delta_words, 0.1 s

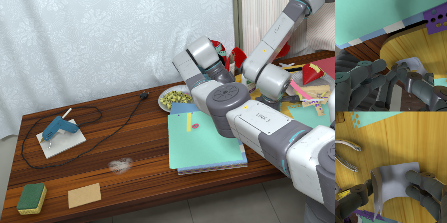R 208 860 995, 2 90 43, -2 43 -90, 38, tips 0 -28 145, 12 27 146, -12 27 146. L 124 819 988, 45 81 -38, 49 13 86, 13, tips 0 16 146, 12 -15 146, -12 -15 146. Camera 917, -9 62 78, 99 14 0

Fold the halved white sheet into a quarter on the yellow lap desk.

R near 2 tipaway 3 close 2t500502500i500498500m500499500 L right 0 open 1t500501500i500500500m500500500
